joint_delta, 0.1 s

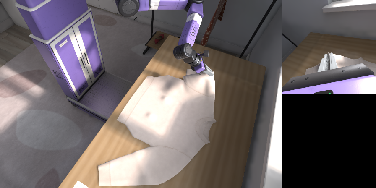R joints -43 88 109 124 -33 -98 63, 859 17 212, 65 39 -65, 51 -86 0, 8. Torso joints 439. Camera 842 -808 1016, -28 50 -82, 88 48 0

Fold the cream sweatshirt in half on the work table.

R544524480528509466502496
